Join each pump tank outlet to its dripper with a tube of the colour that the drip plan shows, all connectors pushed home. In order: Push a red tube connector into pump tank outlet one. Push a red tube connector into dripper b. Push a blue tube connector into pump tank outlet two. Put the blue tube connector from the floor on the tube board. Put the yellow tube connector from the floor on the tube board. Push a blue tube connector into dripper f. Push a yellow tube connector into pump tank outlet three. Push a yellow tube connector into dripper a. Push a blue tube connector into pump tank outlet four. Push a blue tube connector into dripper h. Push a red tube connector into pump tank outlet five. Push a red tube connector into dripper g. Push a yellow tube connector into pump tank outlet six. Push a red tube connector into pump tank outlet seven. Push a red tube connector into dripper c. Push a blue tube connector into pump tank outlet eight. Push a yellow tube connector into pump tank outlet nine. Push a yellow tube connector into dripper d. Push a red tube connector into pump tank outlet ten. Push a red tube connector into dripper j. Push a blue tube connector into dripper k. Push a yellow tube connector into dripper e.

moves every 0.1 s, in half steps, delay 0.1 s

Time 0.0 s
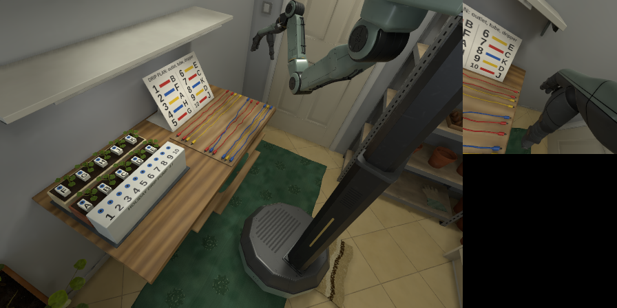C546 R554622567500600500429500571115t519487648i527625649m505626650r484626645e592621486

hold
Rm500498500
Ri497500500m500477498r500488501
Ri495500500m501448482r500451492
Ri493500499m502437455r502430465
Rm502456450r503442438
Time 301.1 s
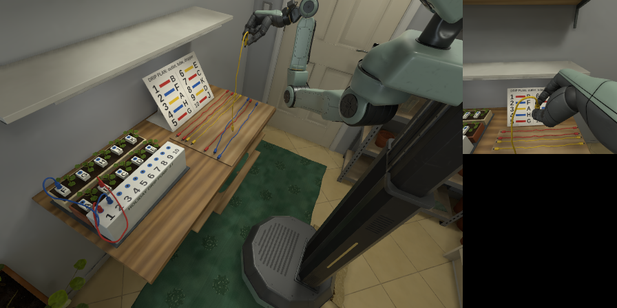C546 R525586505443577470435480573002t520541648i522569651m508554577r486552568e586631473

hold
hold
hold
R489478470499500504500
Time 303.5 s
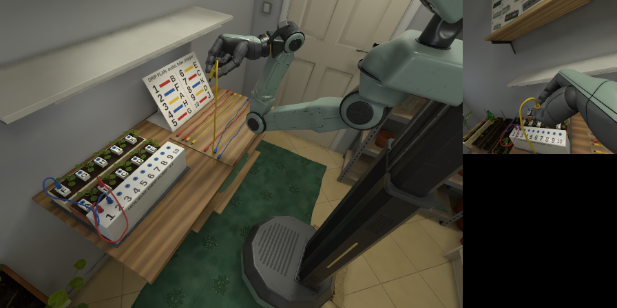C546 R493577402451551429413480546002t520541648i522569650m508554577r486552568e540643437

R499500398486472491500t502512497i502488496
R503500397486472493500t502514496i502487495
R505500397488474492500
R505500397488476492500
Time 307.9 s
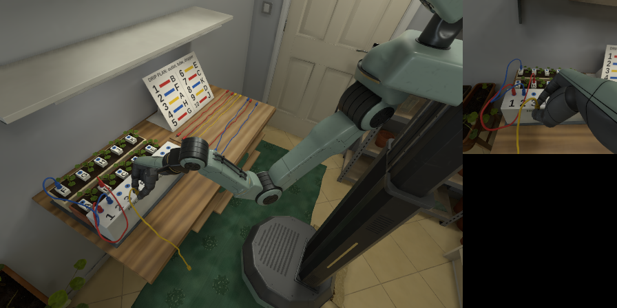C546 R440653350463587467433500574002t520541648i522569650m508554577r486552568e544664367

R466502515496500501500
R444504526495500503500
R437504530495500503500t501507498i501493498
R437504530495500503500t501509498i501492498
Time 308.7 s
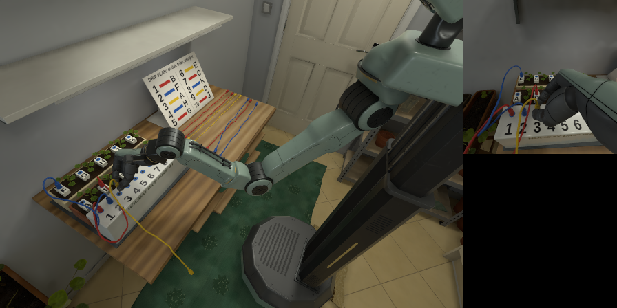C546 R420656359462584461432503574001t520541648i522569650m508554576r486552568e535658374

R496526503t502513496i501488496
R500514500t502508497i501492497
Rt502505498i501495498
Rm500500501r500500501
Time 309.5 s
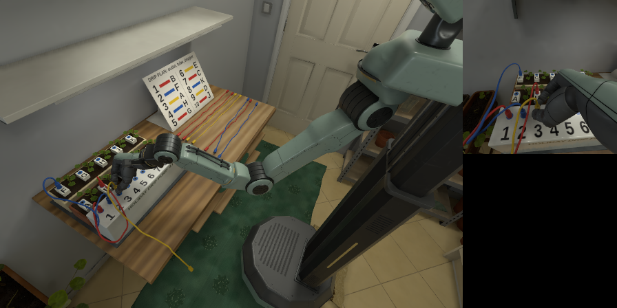C546 R418661360461583461433503574002t520541648i522569650m508554577r486552568e537659374

hold
R500508502
R500514502
R500510500
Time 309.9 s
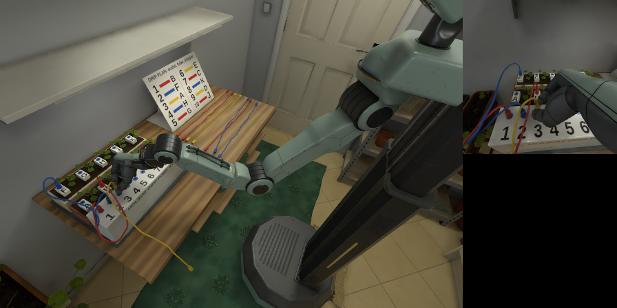C546 R418662360461583461433503574002t520541648i522569650m508554577r486552568e537660374

hold
Rt501508498i501493498
Rt501509498i501492498
R500504500500500498500t501512497i502489497
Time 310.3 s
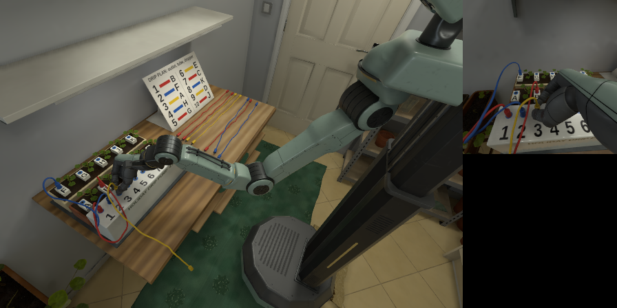C546 R418662360460583461433503574002t520541648i522569650m508554577r486552568e538660374

Rt501516495i502484494
R500508500t502518494i503482493m500500499r500500499
R502510500
R502512500500500498500
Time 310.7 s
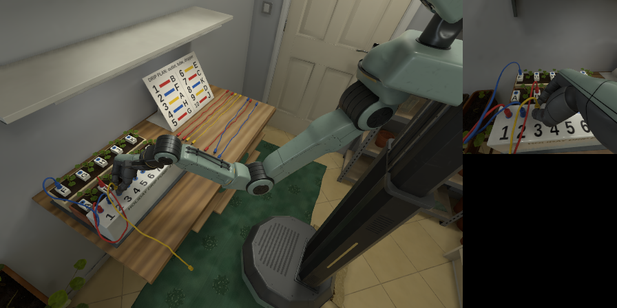C546 R418663360461583461433503574001t521542648i522568650m508554576r486552568e537660374

Rt501518494
hold
hold
R500500500t501517495i502484494
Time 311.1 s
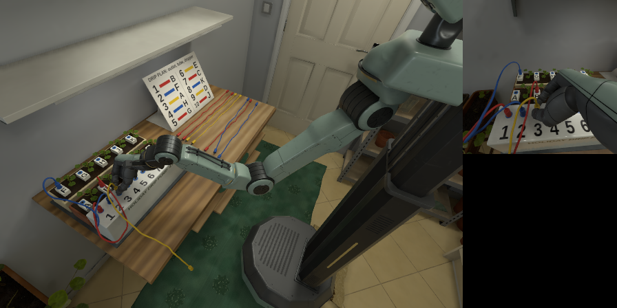C546 R418663360461583461433503574000t521542648i523568650m509554576r486552567e537660374

R500490500t501516495i502485495
R500490500500500500500t501515495
R500492500t502510497i501490497
Rt501505499i500494498
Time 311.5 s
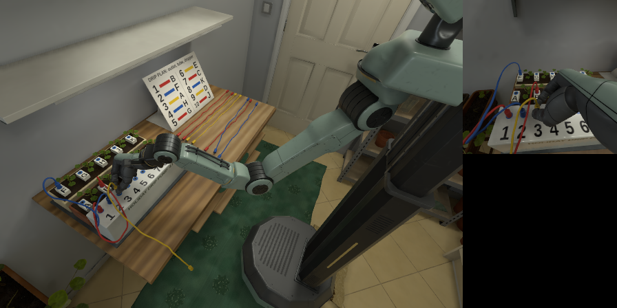C546 R418661360461583461433504574001t520542648i523569650m509554576r486552567e537659374

R498498498
R498502498m500500501r500500501
R500506498t502507498i501495498
R500510500
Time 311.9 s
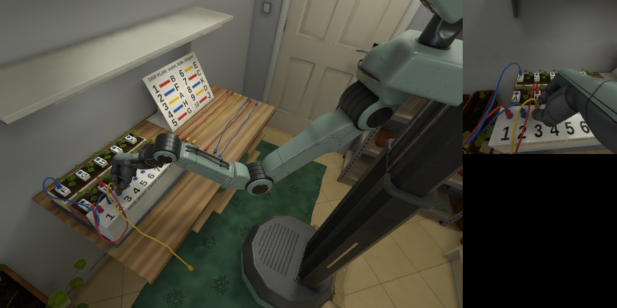C546 R418661360461583461433504574002t520540649i522569650m509554576r486552568e537659374

R500510500
hold
R502504500
hold
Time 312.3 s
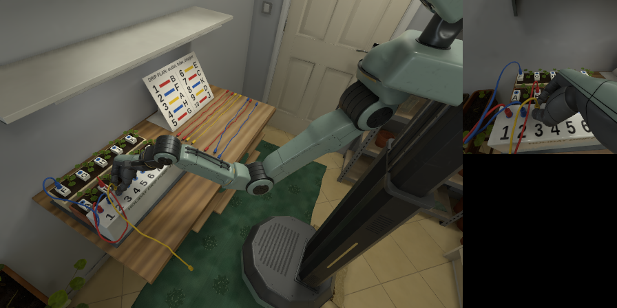C546 R418663359461583461433504574002t520541648i522570650m509554577r486552568e537659374

Ri500493498
Rt501509497i501490497
R500506500t501513496i502486496
R500508500t501516495i502484495
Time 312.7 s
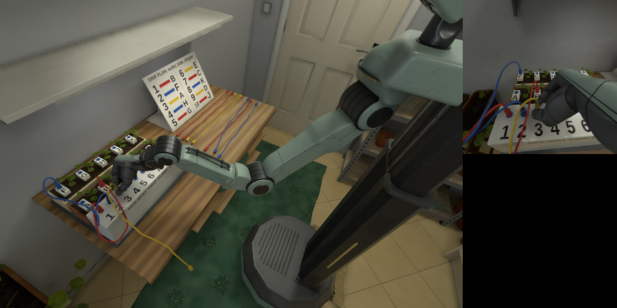C546 R418663359461583461433503574001t520541648i522569650m509554577r486552568e537659374

R502508500t502517495i503483494m500500499r500500499
R502510500t502518494i503482493
hold
hold
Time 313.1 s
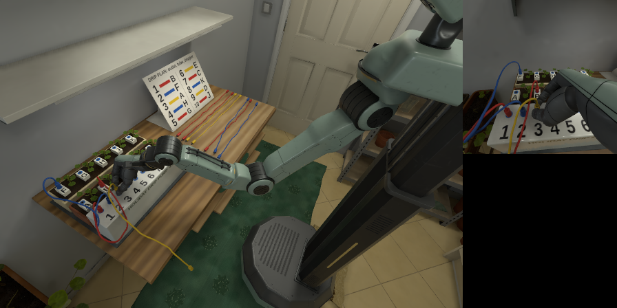C546 R418663360461583461433503574000t521542648i522568650m509554576r486552568e538660374

R500512500498500498500t502523492i503478491
R500514500496500499500t504536483i507466482m500500501r500500501
R502520500t506542479i509460477
R502528500499500496500t506542478
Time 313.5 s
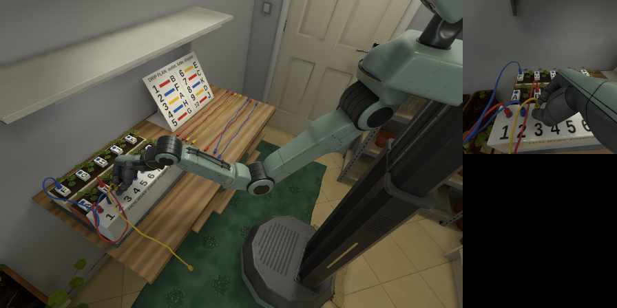C546 R418664360460582459433504574000t521542648i522568650m509554576r486552568e538660375

R502540500501500494500i509459477m500500499r500500499
R504552497500500492500t505541479
R504552497
R502538498
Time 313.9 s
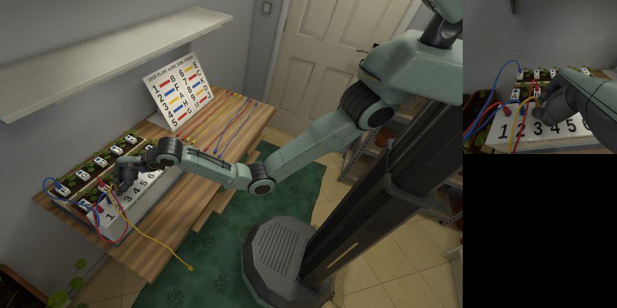C546 R419666360461582459433505574000t523543648i522568650m509554576r486552567e539661375

R500522498501500496500
R498506498500500498500
R498502498500500500500i508458476
hold
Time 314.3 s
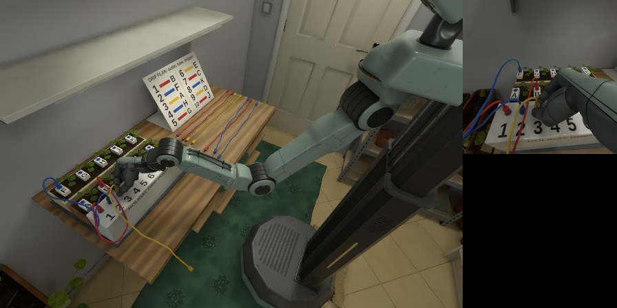C546 R419666360460582459433505574000t521543648i522568650m509554576r486552567e539661375

hold
R498498500t503536483i507463480
R498494500t503532486i506466483
R498492500t502529488i505470486
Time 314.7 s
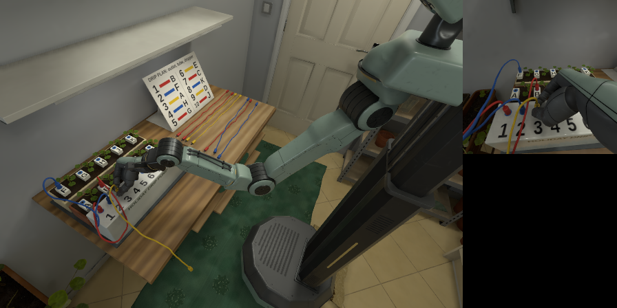C546 R419666360461582459433505574000t521543648i522568650m509554576r486552567e539661375

Rt502527489i505472487
hold
Rt503526490i505473488
Rt502520493i503480492
R500496500t501507498i501493498
R502498500t501500500i500501500
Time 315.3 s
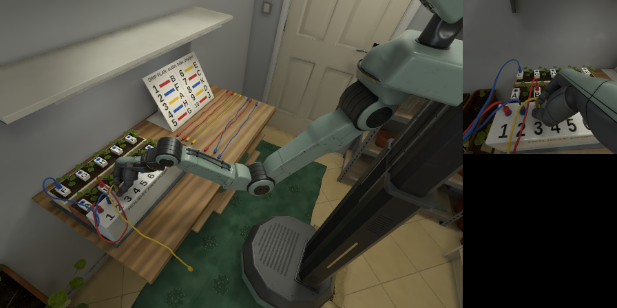C546 R418665360461582459433505574001t520541648i522569650m509554576r486552567e539661375

R502500500
Rt500500499i501500500
Rt500499500i500500499
Rt500497499i500502499
Rt500494500i499506499m500500502r500498504
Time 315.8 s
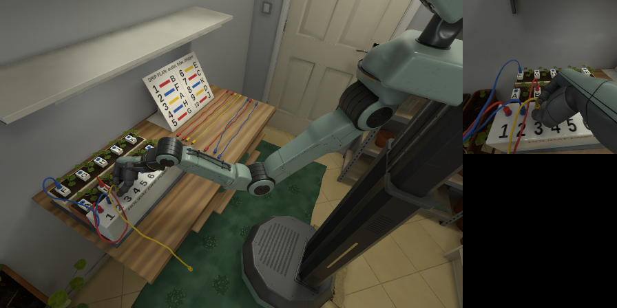C546 R418665360460582459433505574005t520539648i522571650m509554576r486552567e539661375

Rt500496500i499507500m500499508r500497507
Rt499498501i499504501m500499506r501497508
R503498504m500497506r500499507
R520480518i500499500m499498505r500500505
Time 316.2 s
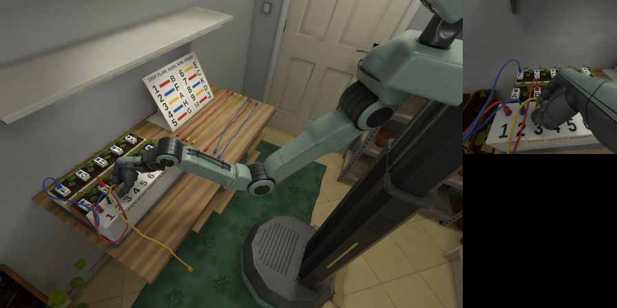C546 R419665360461582459433505574011t520535649i521578650m509552583r487548576e539661375

R539460531t500499500i500501500
R553440530500502500500t500498500i500502500m500500503r500500502
R563432515500504498500m500501502
R575450488501510494500m500501502
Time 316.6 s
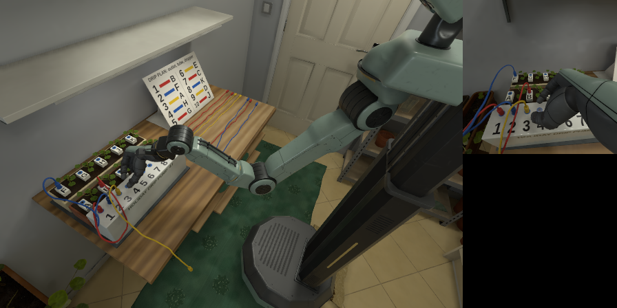C546 R430653365459582459434505575013t519533649i521579650m508551587r486548580e541663377

R586478463502516491500t500499500
R592494452502520491500m500501502
R594498450502520491500m500501501
R593500448502518491500
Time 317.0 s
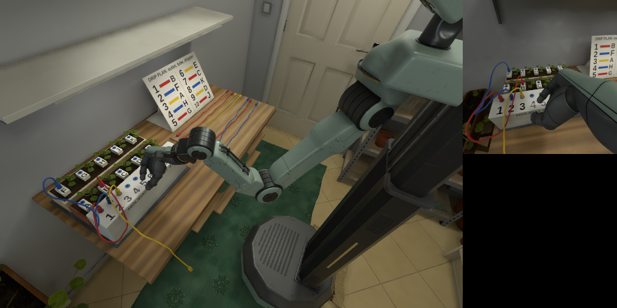C546 R449650357458585466446507584014t519533649i521580650m508552589r486548580e548666368

R593502448501516494500
R594502450500508502500
R594502450500500508500
R596502451494494511500
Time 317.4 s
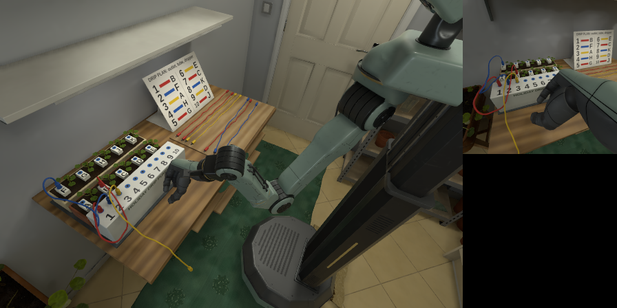C546 R470650346454584470452506588014t519533649i521580650m508552589r486548580e560672362

R594504454490494512500
R587506457490498510500
R576510462494504509500
R558512467502514510500
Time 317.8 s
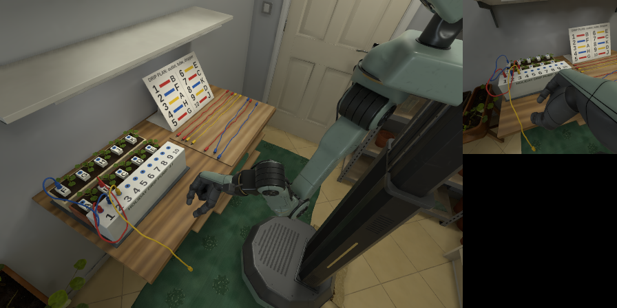C546 R489651336447577465451506587014t519533649i521580650m508552589r486548580e576678362

R545512470510520510500
R550524467511510506500
R562540464504498499500
R561558471493500497500
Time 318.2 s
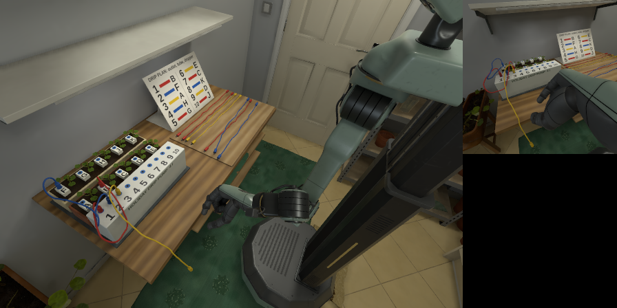C546 R500657329441576473458499591014t519533649i521580650m508552589r486548580e586681363

R550568477487506497500
R533568483496500493500
R516558488505494487500
R509554494499498488500
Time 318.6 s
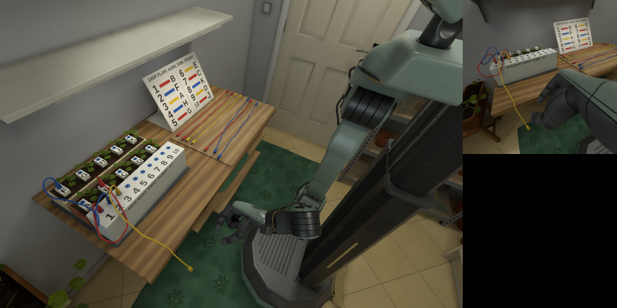C546 R508671325444578472458503591014t519533649i521580650m508552589r486548580e593683369

R505552497492508489500
R504560499490514490500
R502570500489516488500
R500586498495516485500
